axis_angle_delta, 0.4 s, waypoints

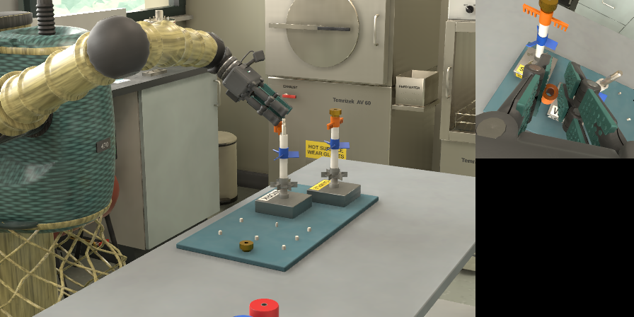R 645 92 227, 78 6 -62, 7 -100 0, 19. Camera 1335 -1635 627, -41 87 -27, 91 42 -1

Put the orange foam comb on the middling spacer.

position: 1.0 -5.0 6.6; rotation: -0.02 -0.01 -1.00 27.3; gripper: 0.0
